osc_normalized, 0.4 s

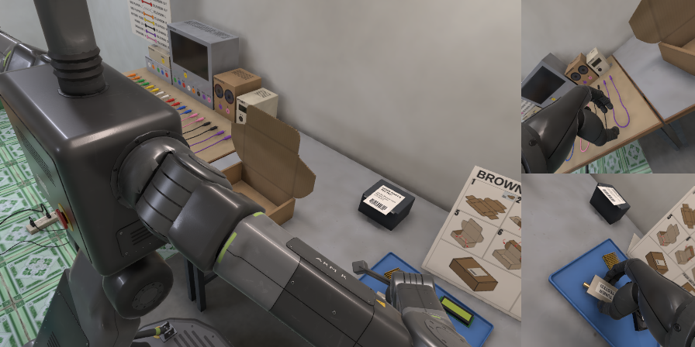R 414 -422 818, 0 0 -100, 98 22 0, 37, tips 15 21 124, 23 72 125, 6 73 125, -10 41 57, -22 41 51. L 286 409 927, 17 0 -98, -98 0 -17, 36, tips 16 -21 124, 23 -72 125, 6 -73 126, -10 -40 66, -21 -39 60. Base. Camera -157 -512 1555, 57 55 -61, 72 -69 6

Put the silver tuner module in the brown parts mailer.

[-0.045, 0.052, 0.407, -0.002, -0.010, -0.035, 0.55, 0.000, 0.000, 0.000, 0.000, 0.000, 0.000, 0.000, 0.000, 0.000, 0.001, 0.009, -0.008, 0.000, 0.000, 0.000, 0.000, 0.000, 0.000, 0.000, 0.000, 0.000, 0.25, 0.000, 0.000, 0.000, 0.000, 0.000, 0.000, 0.000, 0.000, 0.000, 0.000, 0.000, 0.000, 0.000, 0.000, 0.000, 0.000, 0.000, 0.000]
